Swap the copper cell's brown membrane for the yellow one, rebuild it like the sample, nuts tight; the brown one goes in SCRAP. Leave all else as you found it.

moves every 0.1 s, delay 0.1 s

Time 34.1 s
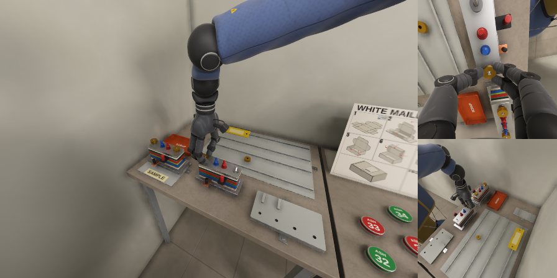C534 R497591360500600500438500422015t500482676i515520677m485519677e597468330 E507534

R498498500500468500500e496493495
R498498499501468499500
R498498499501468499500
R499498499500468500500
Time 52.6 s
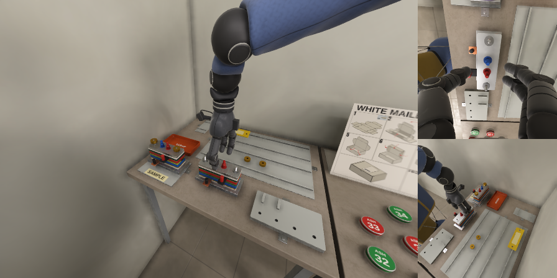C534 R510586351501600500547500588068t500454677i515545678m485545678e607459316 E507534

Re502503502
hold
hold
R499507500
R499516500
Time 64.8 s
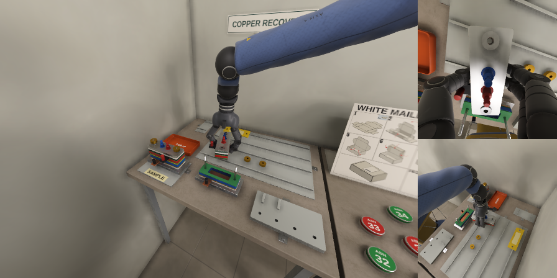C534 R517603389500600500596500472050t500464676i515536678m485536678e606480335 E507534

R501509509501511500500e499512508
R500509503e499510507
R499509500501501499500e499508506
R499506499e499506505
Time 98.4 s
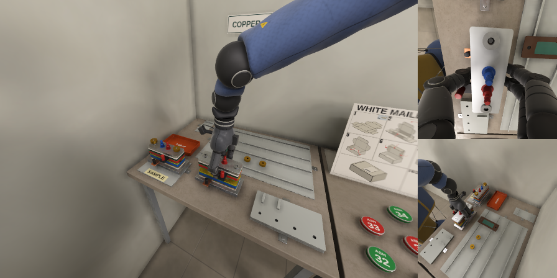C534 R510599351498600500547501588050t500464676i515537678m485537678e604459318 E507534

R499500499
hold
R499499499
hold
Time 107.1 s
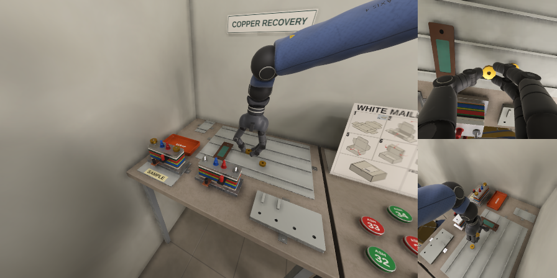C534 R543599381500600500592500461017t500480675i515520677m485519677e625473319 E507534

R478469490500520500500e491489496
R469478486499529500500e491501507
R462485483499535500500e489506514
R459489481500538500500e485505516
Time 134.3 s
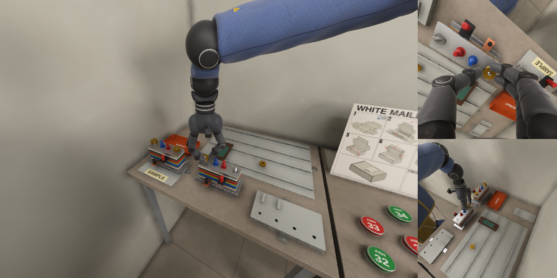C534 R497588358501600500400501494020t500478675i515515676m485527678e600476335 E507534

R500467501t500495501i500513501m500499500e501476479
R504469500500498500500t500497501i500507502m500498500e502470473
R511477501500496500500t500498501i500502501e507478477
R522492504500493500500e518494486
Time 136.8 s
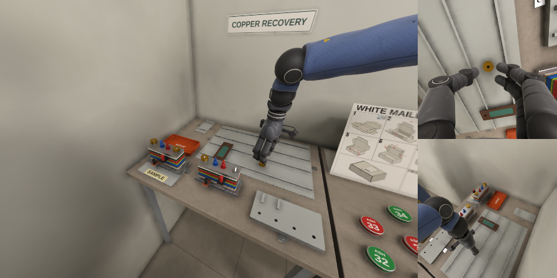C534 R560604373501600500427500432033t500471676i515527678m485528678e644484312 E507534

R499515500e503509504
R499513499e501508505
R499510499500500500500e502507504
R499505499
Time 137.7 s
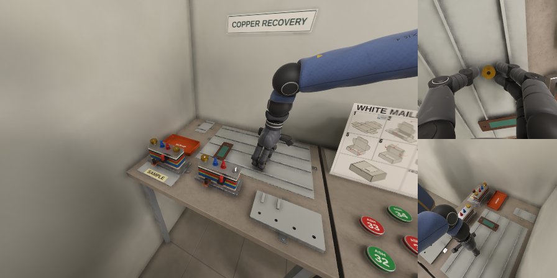C534 R560612373500600500428500431033t500472676i515527678m485528678e644488315 E507534

Rt500511500i500489500m500488500
Rt500501500i500499500m500499500
Rt500504497i500498498m500497498
Rt500509495i500494497m500494496
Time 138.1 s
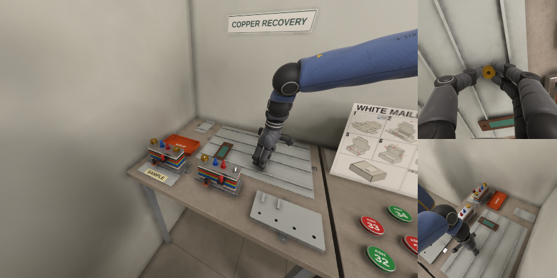C534 R560612373500600500428500431019t500478677i515521678m485520679e644488315 E507534

R499495500t500511495i500492497m500492496
R499488499t500511496i500491497m500491497
R499480499
R498472498
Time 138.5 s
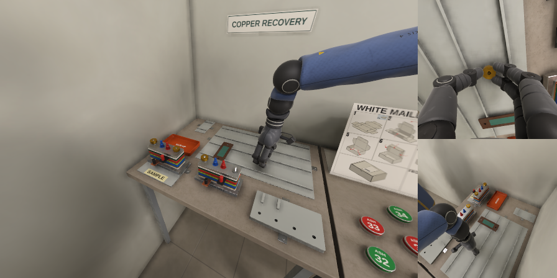C534 R560610373500600500428500431017t500480675i515520677m485520677e644488314 E507534

R493469495500497500500e497485490
R485472489500491500500e493484492
R476475482500486500500e490484495
R467477475499481500500e486483498
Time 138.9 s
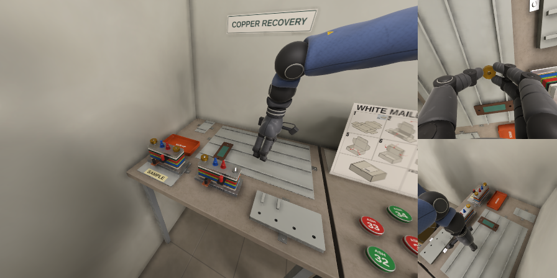C534 R556598370500600501434501425017t500480675i515520677m485520678e643481310 E507534

R461477471499478500500e483481499
R459478469500476500500e481481499
R459477469500476500500
R460477469499476500500
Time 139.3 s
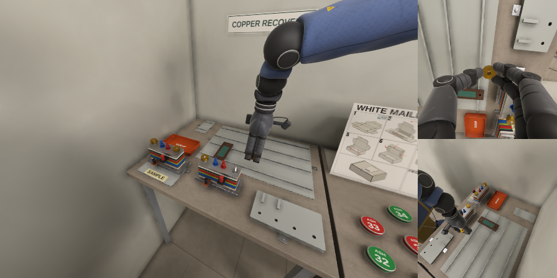C534 R541589359500600501461501408017t500480675i515520677m485520678e635472309 E507534

R463478471499478500500
R468482475499481500500e484486498
R476488482499486501500e489490498
R484495488499491501500
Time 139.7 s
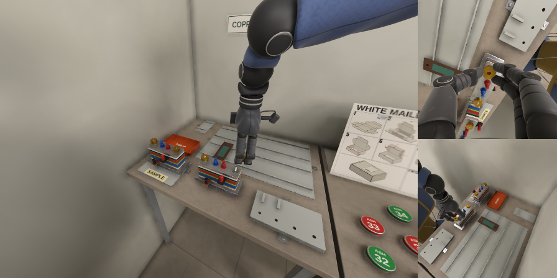C534 R527581348501600501490501400017t500480675i515520677m485520678e626464309 E507534

R491503493500495501500
R496509497
R498509499
hold
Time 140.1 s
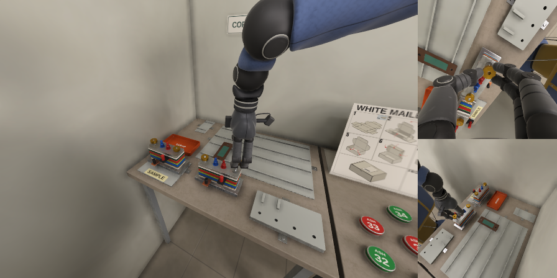C534 R524583345500600500497500400017t500480675i515520677m485520678e624464310 E507534

R499500499
hold
hold
R499500500
R499502500
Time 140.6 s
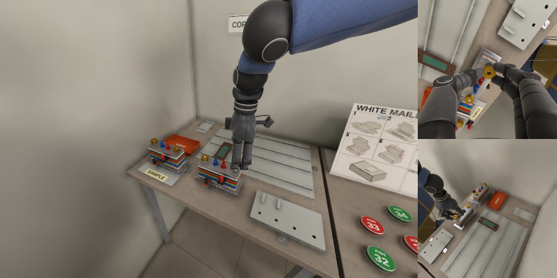C534 R524584345500600500496500400017t500480675i515520677m485520678e624464311 E507534

R499503499
R499503499
R499502499
R499502499
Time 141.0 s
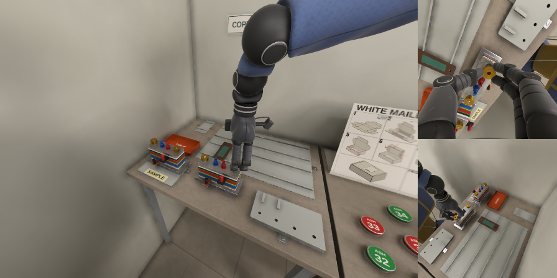C534 R524586346500600500496500400017t500480675i515520677m485520678e624465312 E507534

R499502499
R499502499
hold
hold
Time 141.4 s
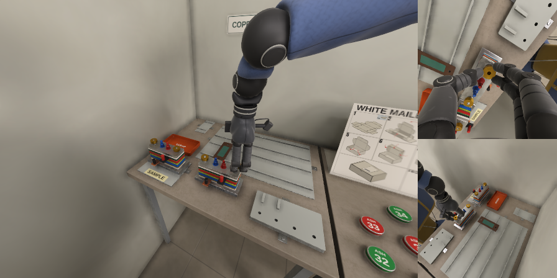C534 R524587345500600500496500400017t500481675i515520677m485520678e624466312 E507534

hold
R499501499499502499500
R499503499499504499500
R499504499500510499500
R500504499500515500500e502504502
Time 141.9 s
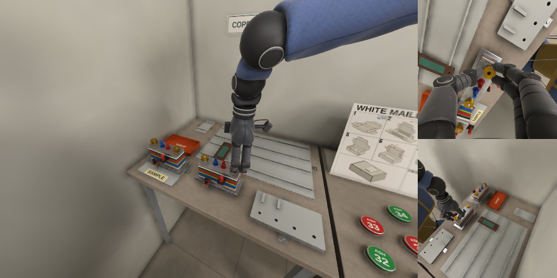C534 R524588345500600499494499400017t500481675i515520677m485520678e623466314 E507534

R500502499500517500500
R499501499500515500500
R499500499500509500500
hold
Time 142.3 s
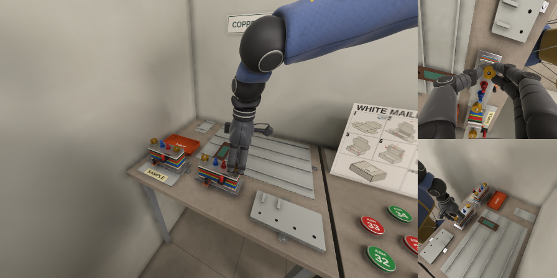C534 R524589345500600499472499404017t500480676i515520677m485520678e623467314 E507534

hold
Rt500507498i500494498m500493498
Rt500503499i500498499m500498499
Rt500499500i500501500m500501500
Rt500498500i500502500m500502500
Rt500497500i500503500m500503500
hold
Ri500502500m500502500
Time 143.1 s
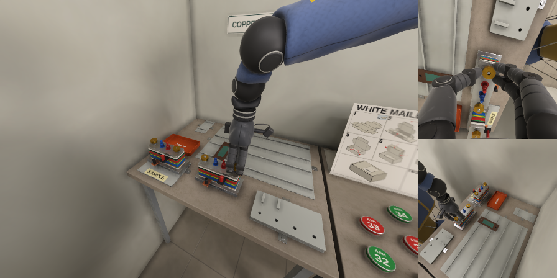C534 R524589345500600499469499405023t500477676i515523677m485523678e623468315 E507534

Ri500501500
R499499500
R500499504t500498500m500501500
R500500508i500501500
R490500510
R480499509i500498500
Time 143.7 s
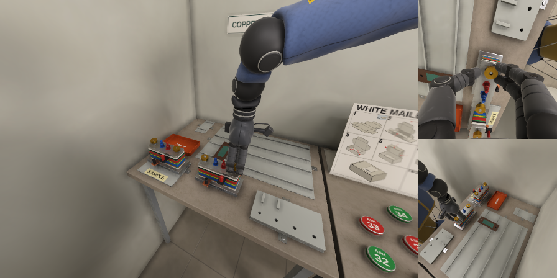C534 R524589347500600499469499405029t500475676i515526678m485526678e623468315 E507534

R478499493501501500500i500493499e485496507
R485500477i500488498e495495499
R503499477i500493499e511499491
R519499488i500499500e523505488
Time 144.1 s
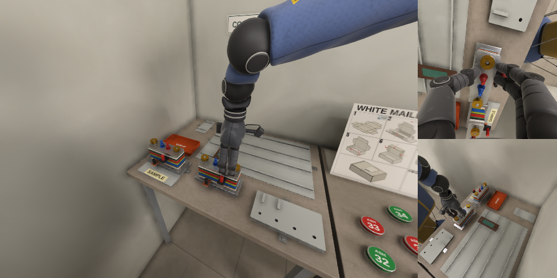C534 R518590344501600499469500405028t500474676i515525678m485525678e618466317 E507534

R528499490e528506485
R526500487t500508499i500502500e527506485
R520500502t500510498e518507492
R512499522t500508498e508507501
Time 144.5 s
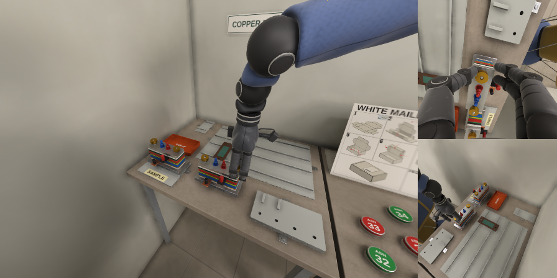C534 R527590340500600500469500405032t500469677i515524678m485525678e627468311 E507534

R495499524t500502499e493503510
R479499514t500499501e481499514
R470499511t500498501m500490499
R471499508t500498501m500488498
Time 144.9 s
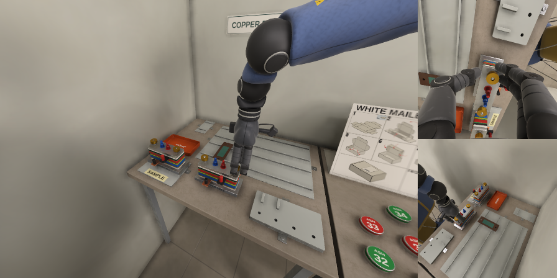C534 R526590347500600499469499405031t500476676i515525678m485534680e624468314 E507534

R477499492i500493499m500494499
R487500476i500489498m500499499
R505499477m500501500e511499491
R519498489i500499500m500502500e522502486
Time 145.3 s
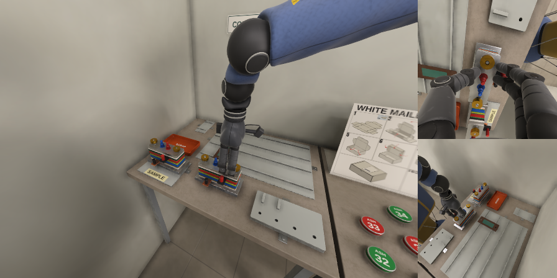C534 R518590344501600499469500405027t500474677i515526678m485523678e618467318 E507534

R526500489t500503499e527505485
R525500487t500507498e526506485
R520499502t500510497e518506492
R512499522t500509497e508507500
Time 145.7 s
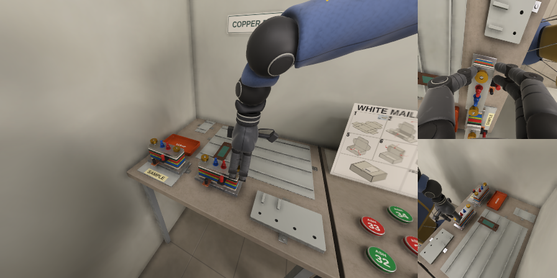C534 R526590340500600500469500405033t500469678i515524678m485525678e627468312 E507534

R495500524t500502499
R479500514t500499501
R471499511t500498501m500490498
R472499508t500498501m500488498
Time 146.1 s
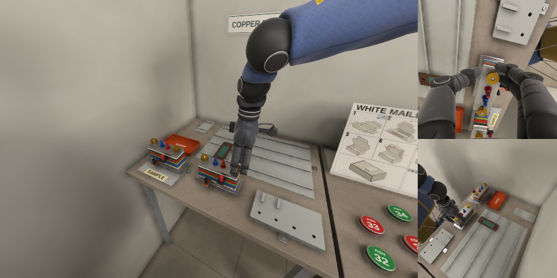C534 R526590347500600499469499405031t500476676i515524678m485534680e625469315 E507534

R477499492e484496508
R486500476i500488498m500499500e495495499
R504499477
R519499488i500498500m500502501
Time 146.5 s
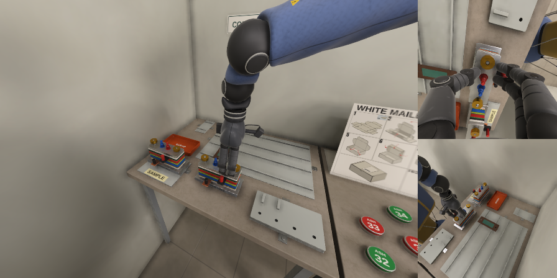C534 R518590344501600499469500405028t500474676i515526678m485523678e618467318 E507534

R526500490i500501500
R526500487t500508498m500501500
R520499502t500510498e518505490
R512499521t500509498e507504499
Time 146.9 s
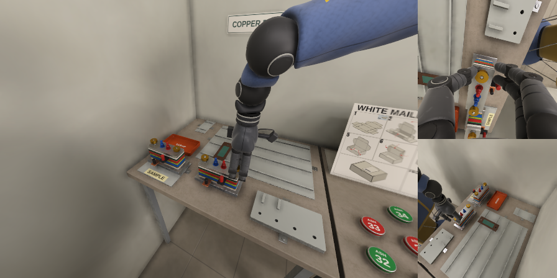C534 R526590340500600500469500405033t500469678i515524678m485525678e627469312 E507534

R495499523t500502500
R479500514t500498500
R471500512m500491499
R471500509m500488498
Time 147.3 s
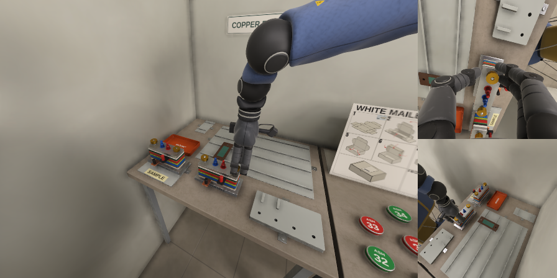C534 R526590347500600499469499405031t500476676i515525678m485534679e625469315 E507534

R477499492i500493499m500494499e484496507
R486500475i500488498m500499500e495496498
R504498477e511500491
R520498489i500498499m500502500e523505488
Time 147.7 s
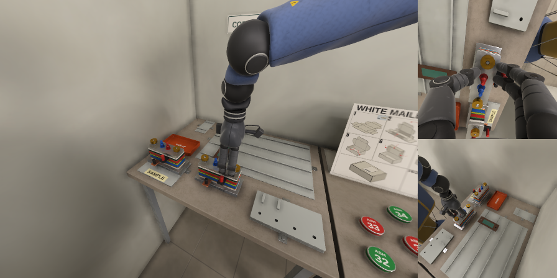C534 R518590344501600499469500405028t500474676i515526678m485523678e618467318 E507534

R527500490t500503500e528506486
R525500487t500507499i500501500e526506485
R520500502t500509498e518507492
R512499522t500509498e508507500
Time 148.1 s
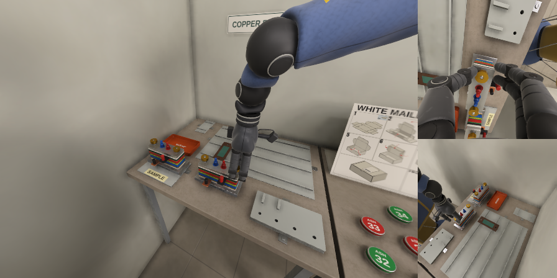C534 R526590340500600500469500405033t500469678i515524677m485525678e627468312 E507534

R495499524t500502499
R479500514
R471500511t500498501m500489499
R472500508m500487498
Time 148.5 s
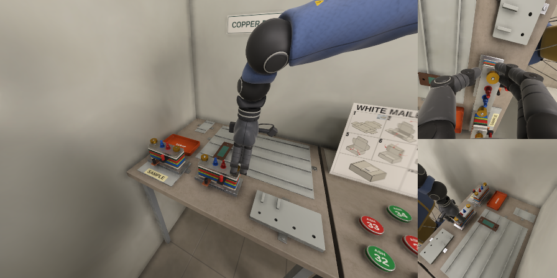C534 R526590347500600499469499405031t500475676i515524678m485534680e625470315 E507534

R477499492m500493499e484496508
R486500476i500488498m500499500e495495499
R504498477m500502500
R519498488i500498500
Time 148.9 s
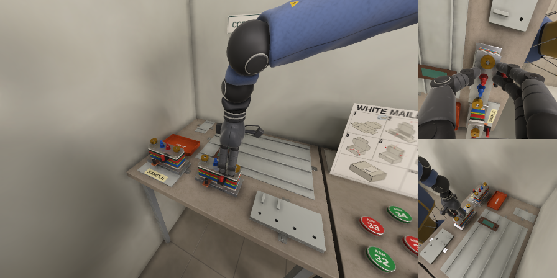C534 R518591344501600499469500405028t500474677i515526678m485522678e618468318 E507534

R527500490t500502499i500501500
R526500487t500507498
R520499502t500509497e517505491
R512499522t500508497e507505499
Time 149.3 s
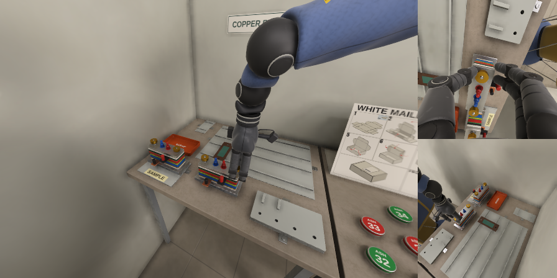C534 R526590340500600500469500405033t500469678i515524678m485525678e628469313 E507534

R495500524t500502499e493503509
R479500514t500499501e481500515
R471500511m500490498e474498518
R472500508m500488498e476498515
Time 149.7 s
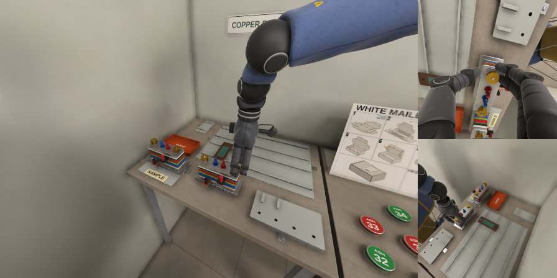C534 R526590347500600499469499405032t500475676i515525678m485534680e625470316 E507534

R477499492i500493499m500494499
R486500476i500488498m500499500
R504499477m500501500
R518498491i500498500
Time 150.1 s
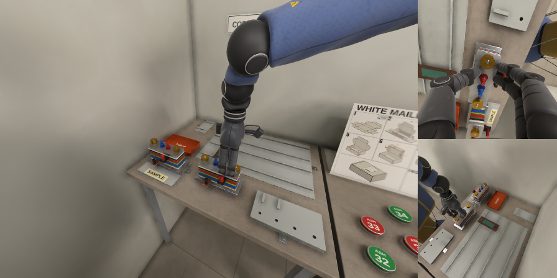C534 R517591344501600499469500405028t500474677i515526678m485523678e618468319 E507534

R520499503i500501500m500501500
R512499508t500506498e509503496
R503499507t500505498
Rt500502499
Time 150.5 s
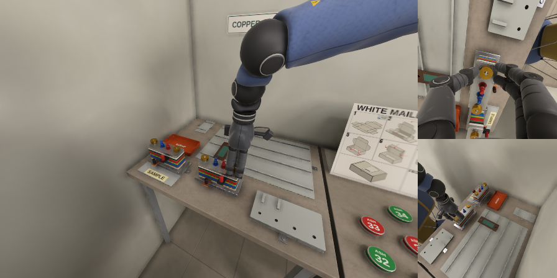C534 R523591344500600500469500405029t500473677i515525678m485524678e624470316 E507534

hold
Rt500499500
R500499500
R501499504
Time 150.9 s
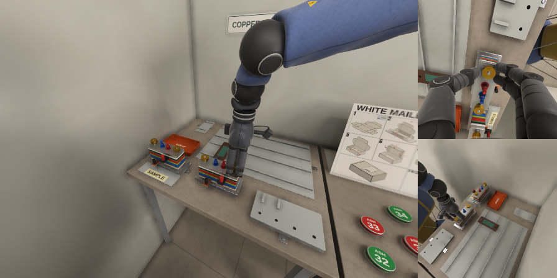C534 R524590345500600500469500405028t500474676i515525678m485524678e624469316 E507534

R499499508
R490499510
R479500509t500500501i500497500m500498500
R478500493i500492499e484497508
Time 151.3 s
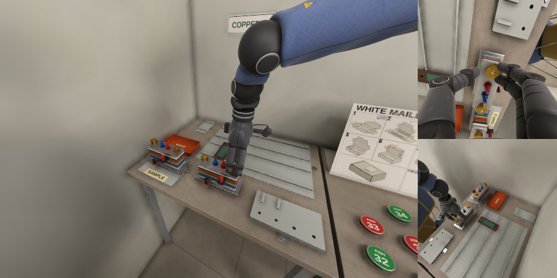C534 R523590348500600499469499405033t500473676i515531679m485526678e622470318 E507534

R486500476i500488498e494495499
R504498477501499500500i500493499
R519498491i500499500
R520500503t500503499i500502500
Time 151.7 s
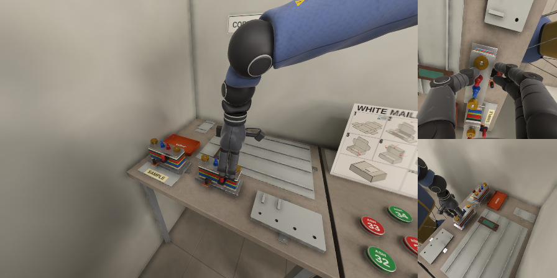C534 R518591342500600500469500405030t500471678i515523678m485524678e620468318 E507534

R512500509499498500500t500507498i500502500
R502499508500481499500t500506498
R498499504500462499500e497497498
R497499500500452500500t500500501e498495496
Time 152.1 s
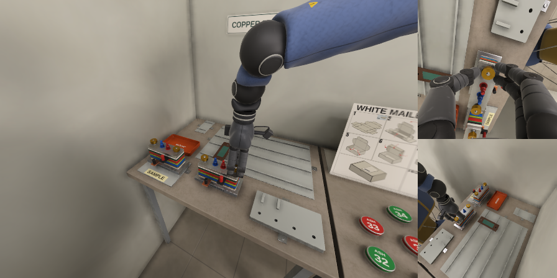C534 R524591345500600500480500402028t500474676i515525678m485524678e623470316 E507534

R498499498500450500500t500499500
R499499499501460500500
R499499499501479500500t500499500
hold
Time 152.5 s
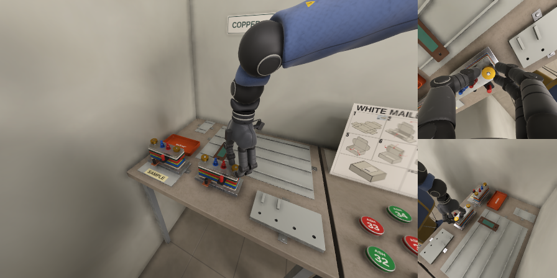C534 R523591345500600500545500411028t500474676i515525678m485524678e622468315 E507534

R499499499500499500500
hold
hold
R498499500t500505500i500495500m500495500
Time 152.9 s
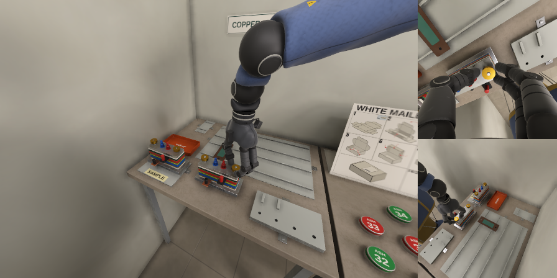C534 R523591345500600500550500414029t500473677i515525678m485524678e623468315 E507534

R497498500
Rt500505500i500495500m500495500
Rt500505500i500500499m500500499
Rt500505500i500500499
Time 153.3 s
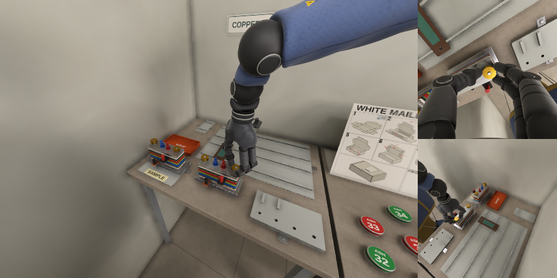C534 R523591345500600500550500414021t500478677i515522679m485522679e622468315 E507534

R499499500500504499500t500501500i500499500m500498500
R500499500500520500500t500511495i500488497m500488497e501501499
R500499499500537500500t500523488i500478492m500478492
R501499499500546500500t500531483i500472488m500471488
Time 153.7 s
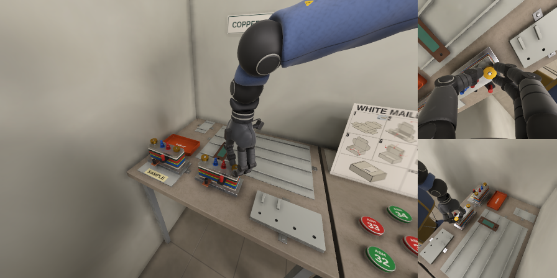C534 R523591346500600500533500406017t500481676i515521678m485521678e622467315 E507534

R500499500499548500500m500473488e506507503
R500499499500548500500t500531484
R500498499500547500500e506505501
R500498498500547500500
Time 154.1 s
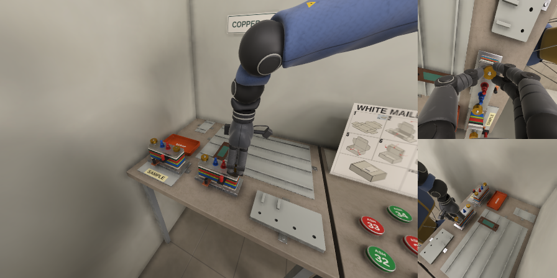C534 R524591346500600500464500407015t500482676i515519677m485520678e624470316 E507534

R500498498500548500500e505506502
R500498498500548500500
R499498498500545500500e504505502
R499498499500529500500
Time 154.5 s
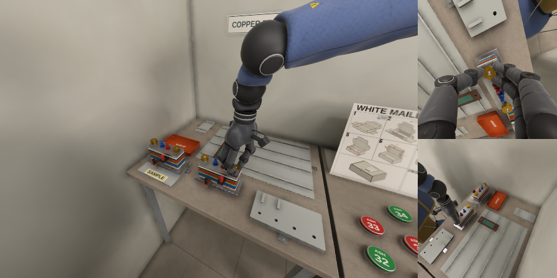C534 R524591345500600499413500451015t500482676i515519677m485520678e625472317 E507534

hold
hold
hold
R498498499500502500500t500516493i500486495m500486495
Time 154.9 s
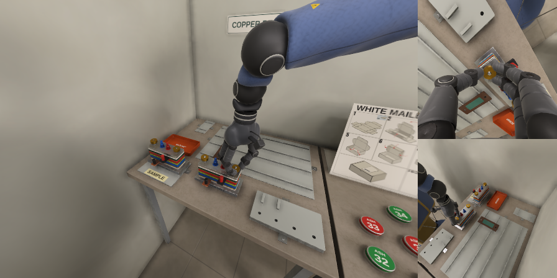C534 R524591345500600499406500466015t500482676i515520678m485519678e626473318 E507534

R497498499500504500500t500499500i500499500m500499500
Rt500499500i500501500m500501500
R498499499500497500500t500498500i500503500m500503500
R498499500501480500500t500498500i500504500m500504500
